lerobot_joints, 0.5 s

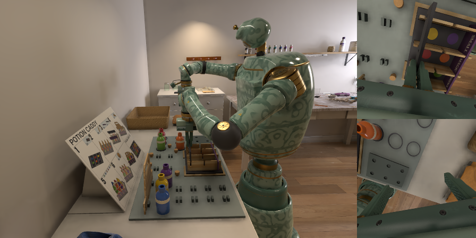R joints 107 53 -95 122 130 -108 69, 414 -214 205, 0 0 -100, 57 -82 0, 110. L joints 67 31 -67 114 117 -133 33, 419 117 108, 0 0 -100, -100 1 0, 4. Torso joints 307. Base. Camera 470 970 496, -1 -95 -30, -100 1 -3
{"right_j1.pos": 106.8, "right_j2.pos": 52.8, "right_j3.pos": -94.6, "right_j4.pos": 122.2, "right_j5.pos": 129.7, "right_j6.pos": -108.0, "right_j7.pos": 68.8, "right_grip.pos": 100, "left_j1.pos": 67.2, "left_j2.pos": 31.4, "left_j3.pos": -66.8, "left_j4.pos": 114.5, "left_j5.pos": 116.8, "left_j6.pos": -132.9, "left_j7.pos": 32.7, "left_grip.pos": 4, "t1.pos": 307.1, "forward.pos": 0.0, "left.pos": 0.0, "turn_left.pos": 0.0}

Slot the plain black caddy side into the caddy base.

{"right_j1.pos": 106.8, "right_j2.pos": 52.8, "right_j3.pos": -94.6, "right_j4.pos": 122.1, "right_j5.pos": 129.7, "right_j6.pos": -108.0, "right_j7.pos": 68.8, "right_grip.pos": 100, "left_j1.pos": 64.8, "left_j2.pos": 31.4, "left_j3.pos": -66.2, "left_j4.pos": 114.1, "left_j5.pos": 114.0, "left_j6.pos": -131.9, "left_j7.pos": 31.0, "left_grip.pos": 0, "t1.pos": 307.1, "forward.pos": 0.2, "left.pos": -0.1, "turn_left.pos": 0.0}
